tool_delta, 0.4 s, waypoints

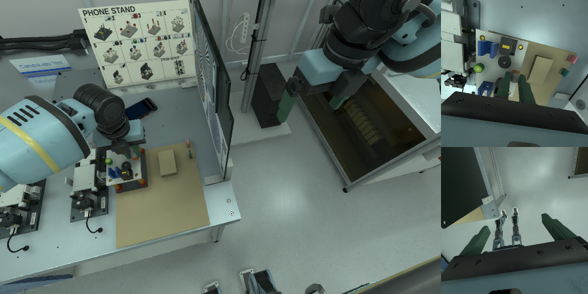R 188 307 267, 0 100 0, 95 0 30, 110. L -235 541 282, 0 100 -1, 97 1 25, 18. Base. Camera 655, 3 87 50, 100 -4 0

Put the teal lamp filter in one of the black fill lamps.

R500500500 L500500498500500499515 B500500500
